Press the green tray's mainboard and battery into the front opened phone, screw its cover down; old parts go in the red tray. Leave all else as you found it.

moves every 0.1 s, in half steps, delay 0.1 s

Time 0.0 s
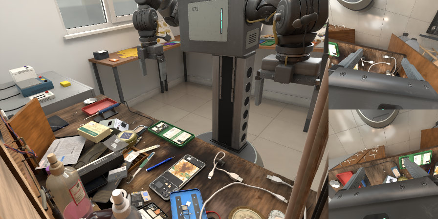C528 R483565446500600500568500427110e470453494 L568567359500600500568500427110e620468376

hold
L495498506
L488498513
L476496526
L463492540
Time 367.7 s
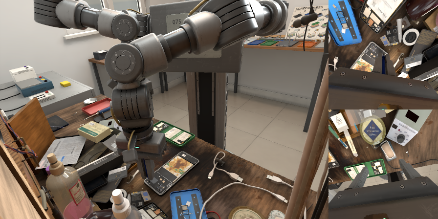C528 R471586409500600500432500573088e416493419 L479598343500600499402500522008e534511365

L500506500500472500500
hold
hold
L500506500500452500500e501500499
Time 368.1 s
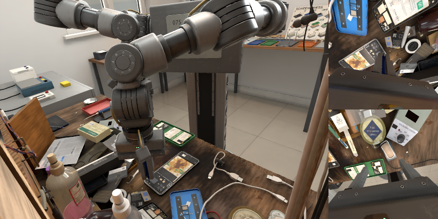C528 R471586409500600500432500573088e416493419 L479598343500600499400500501008e534512365

L500506500500406500500e501500499
L500506500501382501500e500500500
L500504500501380501500
L500506500501380499500e497504500
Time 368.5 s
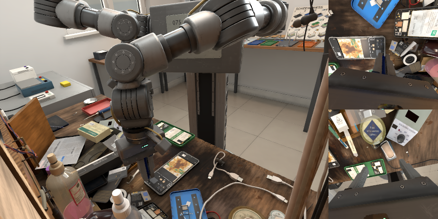C528 R471586409500600500432500573088e416493419 L479598343500600500418500442008e534511365

L500504500501380499500e496504502
L500506500500382500500e500500500
L500504500500380500500e501502499
L501506501500380500500e501504499
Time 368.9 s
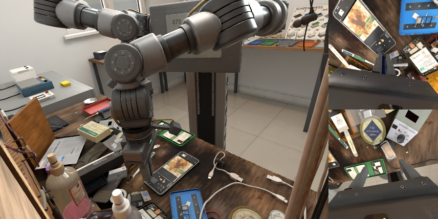C528 R471586409500600500432500573088e416493419 L479598343500600500488500401008e533512365

L500506500500380500500e503502497
L501506501501378501500e504502498
L501506501503388500500
L500504500503426500500e500510497
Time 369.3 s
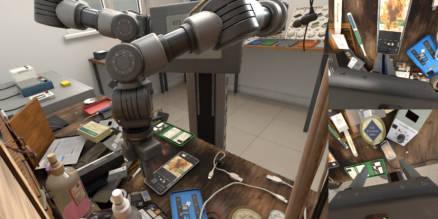C528 R471586409500600500432500573088e416493419 L479598343500600500567500425008e534511365

L500506500501470499500
hold
hold
hold
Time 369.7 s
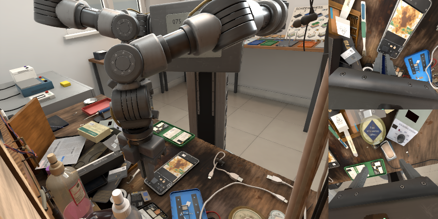C528 R471586409500600500432500573088e416493419 L479598343500600500581500442008e533512365

L501502501
L501498501500508500500
L500498500500546500500
L500498500500588500500
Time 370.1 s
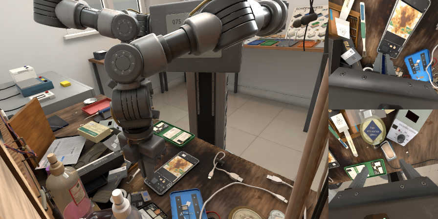C528 R471586409500600500432500573088e416493419 L479598343500600500578500438008e534512365

L500498500500614500500e496472507
L500500500500618500500
L500500500500618500500
L500498500500618500500e500486503
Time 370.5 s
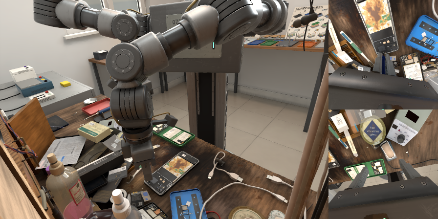C528 R471586409500600500432500573088e416493419 L479598343501600500511500401008e533507366

L500498500500620500500e500500500
L501500501500618500500e503504497
L501500501500616500500
L500500500500618500500e500498500
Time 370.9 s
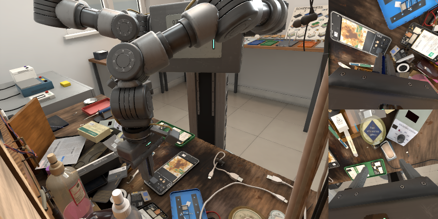C528 R471586409500600500432500573088e416493419 L479598343501600500426500433008e533505367

L500498500500618500500e501502499
L500500500500618500500e501502499
L500500500500620500500e500500500
L500500500500620500500e500498500
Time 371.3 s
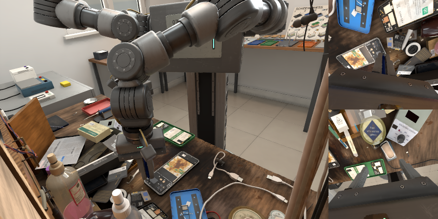C528 R471586409500600500432500573088e416493419 L479598343500600500400500500008e533506366

L500500500500618500500e501500499
L500500500500618500500e506498497
L500500500500618500500e506498497
L501500499500618500500e506496497
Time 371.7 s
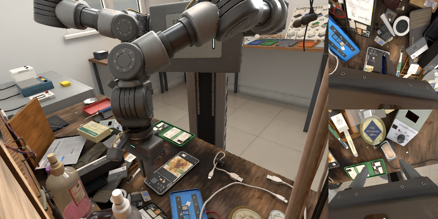C528 R471586409500600500432500573088e416493419 L479598343500600499434500575008e533506366

L500498500500618500500e500498500
L501500501500618500500e501500499
L500500500500618500500e501502499
L500500500500618500500e501502499
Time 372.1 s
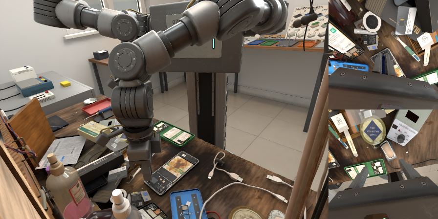C528 R471586409500600500432500573088e416493419 L479598343500600499513501599008e534505366

L500500500500618500500e500500500
L500500500500610500500
L500502500500572500500
L500504500
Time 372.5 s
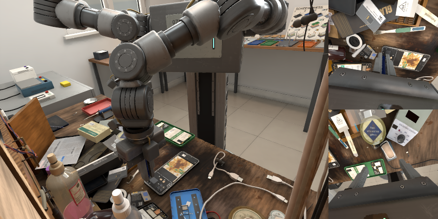C528 R471586409500600500432500573088e416493419 L479598343499600500581501558008e533504366

hold
hold
hold
L500502500
L501500501
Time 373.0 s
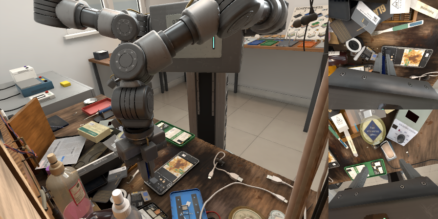C528 R471586409500600500432500573088e416493419 L479598343499600500582501557008e533504366

L506498503
L509498505500500500500
L509496505
L507494501500502500500
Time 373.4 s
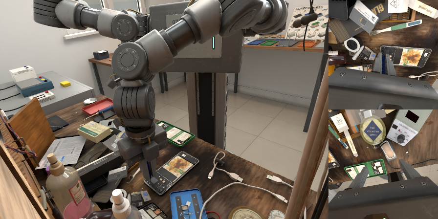C528 R471586409500600500432500573088e416493419 L480598344499600500582501557008e534503366

L520494494500510500500
L531498487500516500500
L525500490500512500500
L511500497501506499500
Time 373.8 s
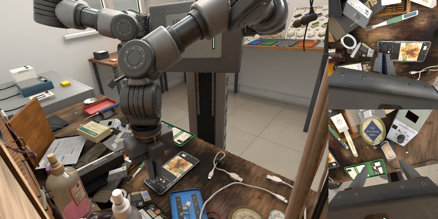C528 R471586409500600500432500573088e416493419 L484597342499600500586501550008e538501364

hold
L499498501500500500500
hold
hold
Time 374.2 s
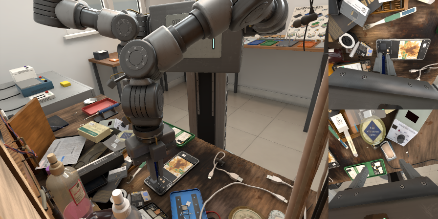C528 R471586409500600500432500573088e416493419 L485597342500600500587500549008e539500363

hold
L500500500
hold
L500498500
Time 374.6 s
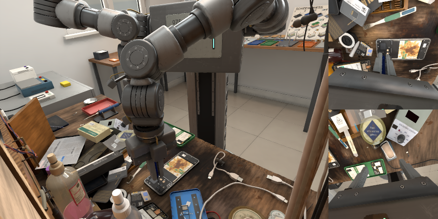C528 R471586409500600500432500573088e416493419 L485597342500600500587500549008e539500363

hold
hold
L500500500
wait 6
L500504500
L500508500
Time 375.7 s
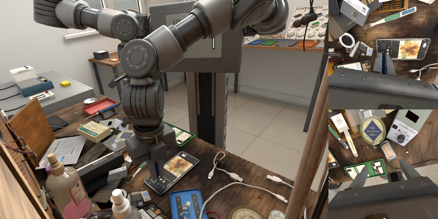C528 R471586409500600500432500573088e416493419 L485597342500600500587500549008e539500363

L500510500
L500508500
hold
hold
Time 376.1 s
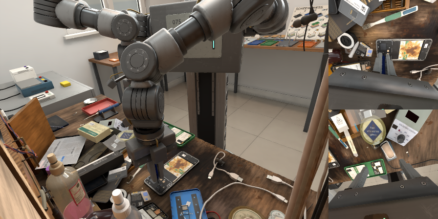C528 R471586409500600500432500573088e416493419 L485598342500600500587500549008e539501363

L500504500500492500500
L500504500500484500500
L500506500500478500500
L500506500500470500500
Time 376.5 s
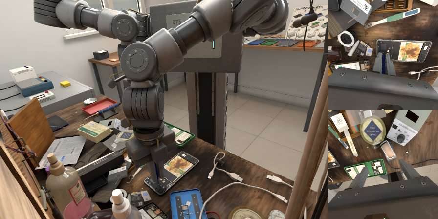C528 R471586409500600500432500573088e416493419 L485598342500600500583500555008e539502363

L500506500500436500500
L500506500501400501500
L500506500501380501500
L500506500500372500500
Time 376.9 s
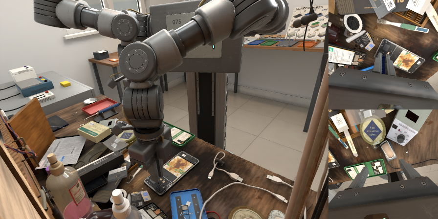C528 R471586409500600500432500573088e416493419 L485598342499600500535500594008e540506361

L500506500500372500500
L500506500500372500500e501524496
L500506500501374501500e503510497
L500506500500374500500e500502500
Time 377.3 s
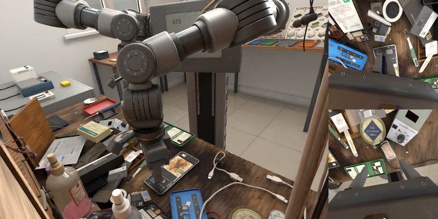C528 R471586409500600500432500573088e416493419 L485598342500600499458500591008e540510360

L500506500500374500500e499498501
L500506500500374500500
L500506500500374500500e496508502
L500506500500374500500e494504503
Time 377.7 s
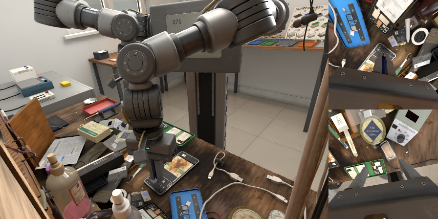C528 R471586409500600500432500573088e416493419 L485598342500600499403500525008e540510360

L500506500500374500500e499496501
L500506500500374500500e500502500
L500506500501372501500e500500500
L500506500501374501500
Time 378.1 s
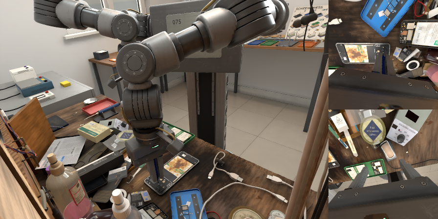C528 R471586409500600500432500573088e416493419 L485598342500600499420500440008e540510361

L500506500500374500500e501504499
L500506500501374499500e499498501
L500506500501372499500e500500500
L500506500500372500500e501504499
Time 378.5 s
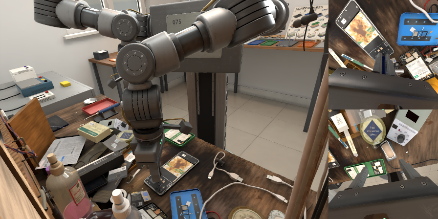C528 R471586409500600500432500573088e416493419 L485598342500600500496500400008e540510361

L500506500500372500500e503506497
L500506500501382501500e501504499
L500506500501422501500
L500506500500468500500
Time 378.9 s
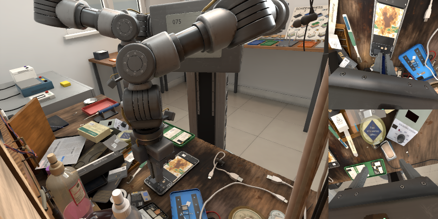C528 R471586409500600500432500573088e416493419 L485598342500600500572500430008e540510361

hold
hold
hold
hold
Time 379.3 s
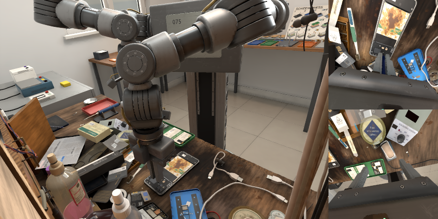C528 R471586409500600500432500573088e416493419 L485598342500600500576500435008e540510361

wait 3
L500502500
L500498500500508500500
L500496500500546500500
L500496500500588500500e497474506
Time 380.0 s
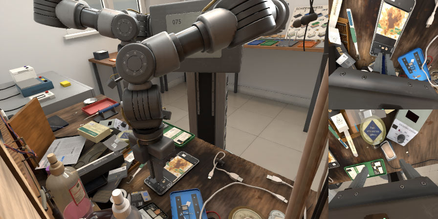C528 R471586409500600500432500573088e416493419 L485598342500600500572500431008e540510361

L500498500500612500500
L501500501500618500500
L499500501500618500500
L500500500500620500500
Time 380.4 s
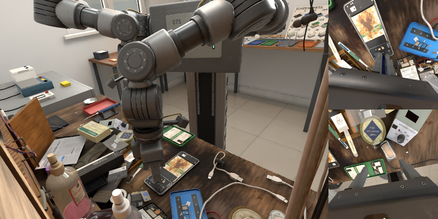C528 R471586409500600500432500573088e416493419 L485598342500600500503500400008e539505362

L500498500500618500500e495488506
L501498501500618500500e500500500
L500500500500618500500e501504499
L500500500500618500500e501502499
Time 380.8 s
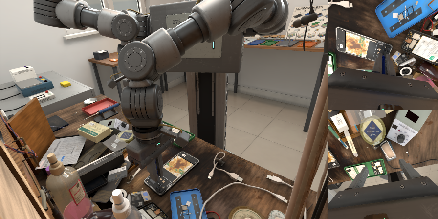C528 R471586409500600500432500573088e416493419 L485598342501600500427500432008e538503363

L500500500500618500500
L501500501500620500500e500498500
L500498500500618500500e501502499
L501500499500618500500e503504497
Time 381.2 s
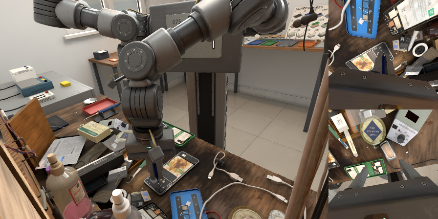C528 R471586409500600500432500573088e416493419 L485598343501600500400501510008e538502363

L501500499500618500500e504498498
L500500500500618500500e504498498
L500498500500618500500e500498500
L500498500500618500500e501500499
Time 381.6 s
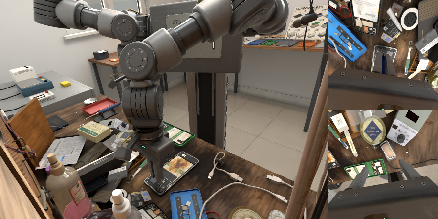C528 R471586409500600500432500573088e416493419 L485598342500600499440501580008e539502363

L500500500500620500500e504498498
L500500500501618501500e501500499
L500500500500618500500e501500499
L500500500500618500500e501502499
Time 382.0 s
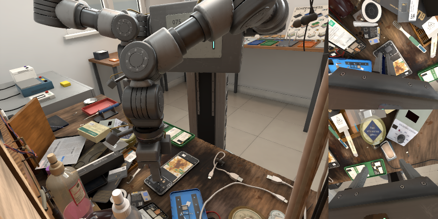C528 R471586409500600500432500573088e416493419 L485598342500600500521500598008e539502363

L501500501500618500500e500500500
L500500500500612500500
L500502500500572500500
L500504500
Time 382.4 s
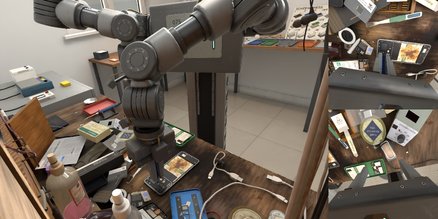C528 R471586409500600500432500573088e416493419 L485598342499600500584501554008e539501363

L501504501
hold
hold
L500504500500492500500
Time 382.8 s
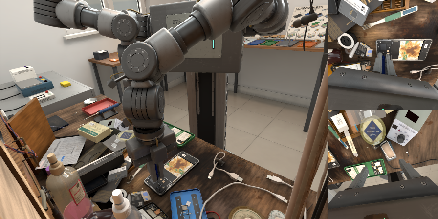C528 R471586409500600500432500573088e416493419 L485598342499600500587501549008e539501363

L500504500500484500500
L500504500500478500500
L500506500500470500500
L500506500500436500500
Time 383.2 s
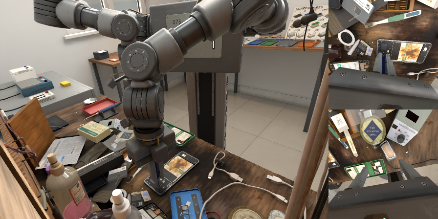C528 R471586409500600500432500573088e416493419 L485598342499600500581501559008e539502363

L500506500500398500500
L500506500501378501500
L500506500501372501500
L500506500500372500500
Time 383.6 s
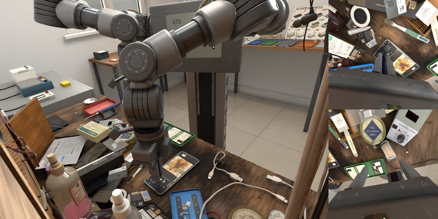C528 R471586409500600500432500573088e416493419 L485598342499600500524501597008e540506361

L500506500500374500500e501524496
L500506500500374500500e503512497
L500506500500372500500e501506499
L500506500500374500500e496508502
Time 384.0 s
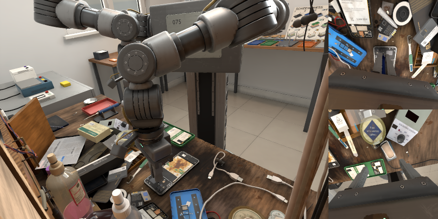C528 R471586409500600500432500573088e416493419 L485598342500600499439501580008e541510360

L500506500500374500500e494502503
L500506500500372500500e499498501
L500506500501372501500e500502500
L500506500501372501500e496508502
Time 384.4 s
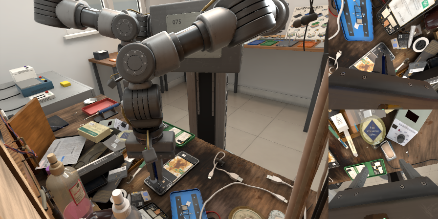C528 R471586409500600500432500573088e416493419 L485598342500600499400500503008e540510361

L500506500501372499500e496508502
L500506500500374500500e500504500
L500506500500374500500e500502500
L500506500500372500500e501502499
